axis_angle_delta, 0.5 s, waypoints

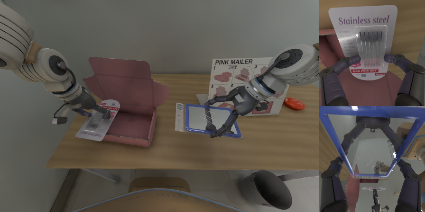R 331 -187 172, 6 42 -91, -99 13 0, 119, tips 0 -72 147, 0 64 147. L 351 241 151, 14 -2 -99, 17 98 0, 47, tips 0 33 132, 0 -31 132. Base. Head 0 49. Camera 105 0 503, 65 0 -76, 0 -100 0

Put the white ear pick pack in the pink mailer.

right position: 0.0 0.1 0.1; rotation: -0.98 -0.18 0.01 0.1; gripper: 10.4; thumb: 0.0 1.8 0.4; index: 0.0 -3.0 0.2
left position: 0.0 0.1 0.0; rotation: -0.98 -0.20 -0.02 0.1; gripper: 3.2; thumb: 0.0 -0.9 -0.3; index: 0.0 1.4 -0.5
base: 0.5 4.8 -0.8
head: 0.1 0.0
